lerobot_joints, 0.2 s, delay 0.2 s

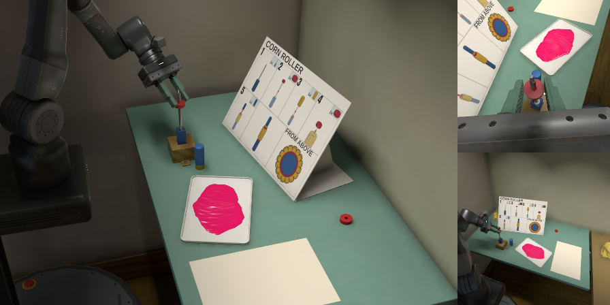R joints -41 29 119 -59 61 -36, 444 67 185, 40 -66 -64, -86 -52 0, 31. Torso joints 453. Base. Camera 215 -1463 1125, 19 79 -59, 97 -24 0
{"j1.pos": -41.1, "j2.pos": 29.5, "j3.pos": 118.9, "j4.pos": -59.4, "j5.pos": 61.5, "j6.pos": -35.8, "grip.pos": 28, "t1.pos": 452.7, "forward.pos": 0.0, "left.pos": 0.0, "turn_left.pos": 0.0}

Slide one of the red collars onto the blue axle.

{"j1.pos": -40.1, "j2.pos": 37.9, "j3.pos": 121.2, "j4.pos": -66.0, "j5.pos": 56.0, "j6.pos": -24.9, "grip.pos": 25, "t1.pos": 452.7, "forward.pos": 0.0, "left.pos": -0.1, "turn_left.pos": 0.0}
